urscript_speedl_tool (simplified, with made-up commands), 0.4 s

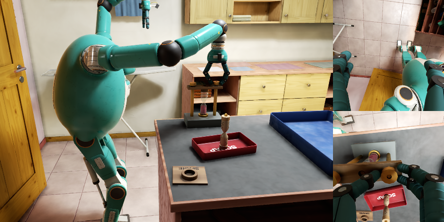R 227 285 1190, 1 100 0, 100 -1 7, 29, tips 0 -24 144, 12 23 146, -12 22 146. L -126 59 1737, 0 100 0, 16 0 -99, 126, tips 0 75 145, 12 -74 147, -12 -74 147. Base. Camera 1355, 0 34 94, 100 1 0

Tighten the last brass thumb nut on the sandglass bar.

right: speedl(in_tool([-0.003, 0.000, 0.000, 0.01, 0.02, -2.16]), a=5)
right: rq_move(190)
right: set_thumb([0.000, -0.006, 0.003])
right: set_index([0.000, 0.002, 0.003])
right: set_middle([0.000, 0.007, 0.000])
left: speedl(in_tool([0.000, 0.000, 0.000, 0.00, 0.00, 0.00]), a=5)
left: rq_move(0)
left: set_thumb([0.000, 0.000, 0.000])
left: set_index([0.000, 0.000, 0.000])
left: set_middle([0.000, 0.000, 0.000])
set_base([0.000, 0.000, 0.000])
